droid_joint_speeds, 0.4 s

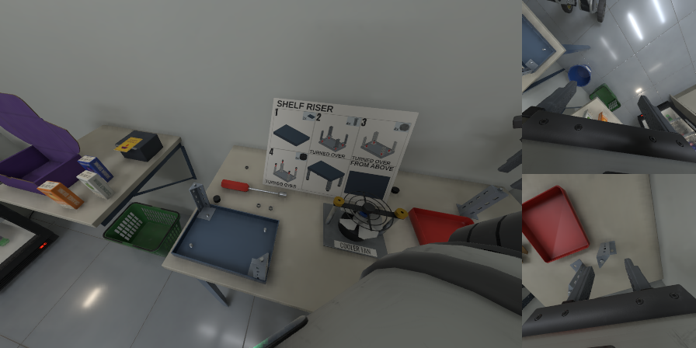R joints 102 107 -94 47 -98 93 -103, 108 -773 164, 0 0 -100, 67 -74 0, 55. L joints 106 73 -81 109 103 -112 39, 369 350 310, 0 0 -100, 0 100 0, 110. Torso joints 483. Base. Head -26 46. Camera 112 -35 497, 63 -30 -72, -44 -90 0

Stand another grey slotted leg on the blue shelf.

[-0.01, 0.12, -0.03, 0.18, 0.02, -0.03, 0.15, 0.50, 0.00, 0.00, 0.00, 0.00, 0.00, 0.00, 0.00, 0.00, 0.000, 0.000, 0.000, 0.000, 0.00, 0.00]
